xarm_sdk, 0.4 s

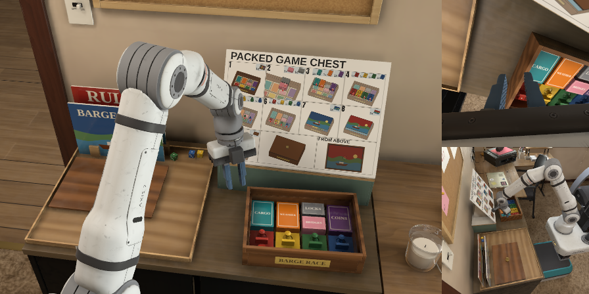R 524 -179 123, -18 -14 -97, 48 -88 4, 25. Base. Camera -395 -282 1007, 76 12 -64, 15 -99 0
arm.set_servo_cartesian([524.5, -179.3, 123.1, 177.7, 13.3, 28.1])
arm.set_gripper_position(192)
base.move(0.0, 0.0, 0.0)

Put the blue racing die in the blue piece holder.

arm.set_servo_cartesian([583.5, -96.7, 133.3, 175.7, 15.6, 40.3])
base.move(0.0, 0.1, 0.0)
